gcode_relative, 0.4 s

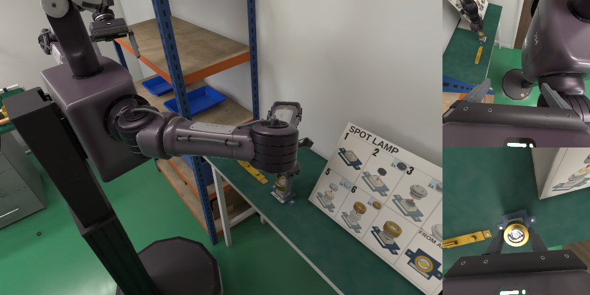R 455 -319 867, 1 0 -100, -26 -97 0, 51. L 199 178 1283, -13 -59 -80, -99 5 12, 110. Base. Camera -88 -788 1621, 43 65 -63, 78 -62 -11

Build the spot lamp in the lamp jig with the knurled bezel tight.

T1 G91 G1 X-0.3 Y0.2 Z-0.1 A0.1 B0.2 C-47.2 S44.6
